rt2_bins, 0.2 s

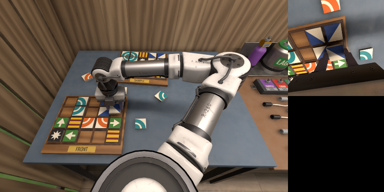R 596 133 63, 1 0 -100, 2 -100 0, 49. Base. Head 0 52. Camera 245 0 595, 62 0 -79, 0 -100 0

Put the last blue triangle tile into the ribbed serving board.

0 126 125 124 128 128 124 164 128 128 128 128 128
